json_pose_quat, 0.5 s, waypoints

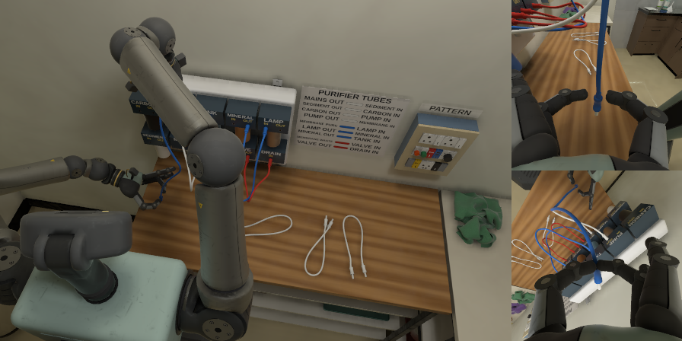R 555 3 595, 23 11 -97, 63 74 23, 0, tips 0 -10 129, 23 77 146, 0 7 131, -23 77 146. L 478 77 180, -10 -93 -35, -99 12 -3, 24, tips 0 22 129, 23 -102 129, 0 -20 131, -23 -101 130. Base. Camera -133 -322 1329, 56 8 -83, 16 -99 2
{"right": {"position": [0.555, 0.003, 0.595], "rotation": [0.089, 0.346, 0.930, 0.090], "gripper": 0.000, "thumb": [0.000, -0.010, 0.129], "index": [0.023, 0.077, 0.146], "middle": [0.000, 0.007, 0.131], "ring": [-0.023, 0.077, 0.146]}, "left": {"position": [0.478, 0.077, 0.180], "rotation": [0.419, 0.538, -0.620, 0.389], "gripper": 0.024, "thumb": [0.000, 0.022, 0.129], "index": [0.023, -0.102, 0.129], "middle": [0.000, -0.020, 0.131], "ring": [-0.023, -0.101, 0.130]}, "base": [0.000, 0.000, 0.000]}

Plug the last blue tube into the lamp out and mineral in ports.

{"right": {"rotation": [0.089, 0.346, 0.930, 0.091], "thumb": [0.000, 0.000, 0.123], "middle": [0.000, -0.010, 0.120]}, "left": {"gripper": 0.010, "thumb": [0.000, 0.015, 0.129], "index": [0.023, -0.103, 0.129], "middle": [0.000, -0.011, 0.131], "ring": [-0.023, -0.103, 0.130]}}
